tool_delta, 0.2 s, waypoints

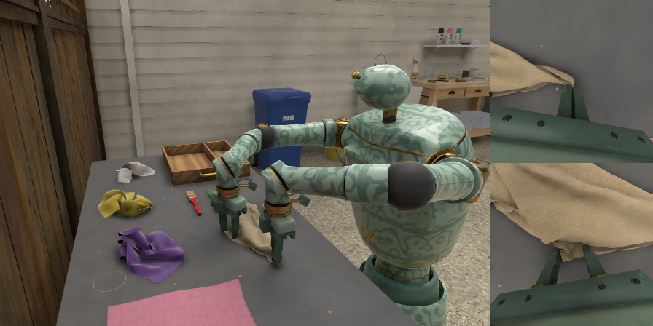R -50 549 929, 0 100 -1, 69 -1 -72, 42. L 81 521 768, 0 100 0, 32 0 -95, 2. Base. Camera 563, 0 33 94, 100 0 0

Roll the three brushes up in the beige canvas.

R500500503500500499501 L499500500500499500501 B500500500
